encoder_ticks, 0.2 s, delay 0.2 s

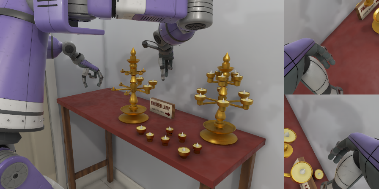R joints 108 52 -103 100 55 -44 45, 573 -186 201, 5 -2 -100, 94 33 4, 52, tips 14 13 124, 24 80 125, 6 80 125, -10 41 61. L joints 61 55 -55 103 57 -50 7, 505 201 123, 0 1 -100, -83 56 0, 52, tips 15 -13 124, 24 -80 125, 6 -81 126, -10 -40 66. Torso joints 465. Base. Camera -406 -649 431, 82 49 -29, 51 -86 1
3272,2641,881,3189,2675,1550,2559,52,14,13,124,24,80,125,6,80,125,-10,41,61,2741,2677,1418,3219,2700,1483,2131,52,15,-13,124,24,-80,125,6,-81,126,-10,-40,66,465,0,0,2048

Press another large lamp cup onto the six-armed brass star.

3269,2595,810,3057,2793,1701,2264,53,15,12,124,24,80,125,6,80,125,-10,40,65,2745,2680,1420,3223,2701,1481,2133,52,15,-13,124,24,-81,125,6,-81,125,-10,-40,66,464,0,0,2048
